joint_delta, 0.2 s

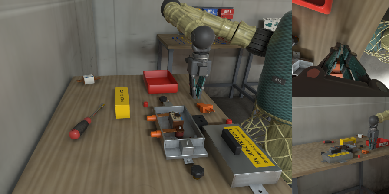R joints 114 45 73 126 -76 -80 6, 569 -108 37, 0 1 -100, -95 32 0, 9. Torso joints 494. Base. Camera 1116 522 409, -40 -80 -44, -90 44 2

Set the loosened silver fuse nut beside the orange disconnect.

R489501489506483510505491 B500500500
